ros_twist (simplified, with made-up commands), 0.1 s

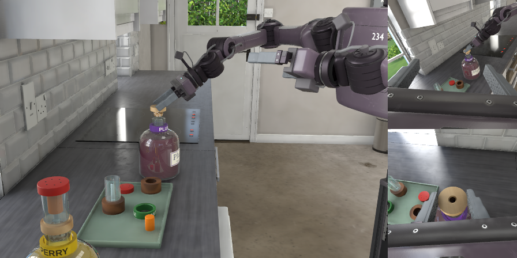R 577 -393 1140, 80 -12 -58, -14 -99 0, 48. L 473 92 1322, 34 -94 -7, -89 -30 -34, 110. Camera 943 849 1441, -35 -89 -28, -93 36 1

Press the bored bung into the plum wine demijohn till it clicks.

right_twist: {linear: {x: -0.002, y: 0.001, z: -0.028}, angular: {x: 0.00, y: 0.00, z: 0.00}}
right_gripper: {position: 0.035}
left_twist: {linear: {x: 0.000, y: 0.000, z: 0.000}, angular: {x: 0.00, y: 0.00, z: 0.00}}
left_gripper: {position: 0.110}
